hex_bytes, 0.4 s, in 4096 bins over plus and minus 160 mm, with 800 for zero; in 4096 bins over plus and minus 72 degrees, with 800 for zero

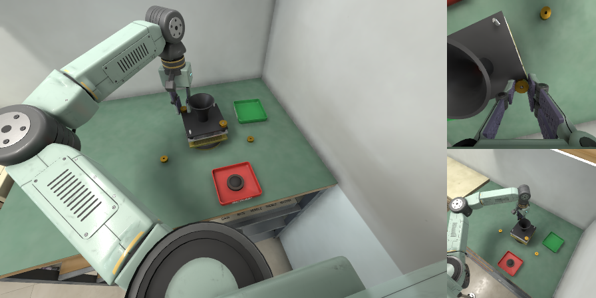R -139 403 501, 0 100 0, -100 0 5, 24. Base. Head -15 52. Camera 520, 0 79 62, 100 0 0

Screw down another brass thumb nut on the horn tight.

8038048018077FA706AD7800800800800800
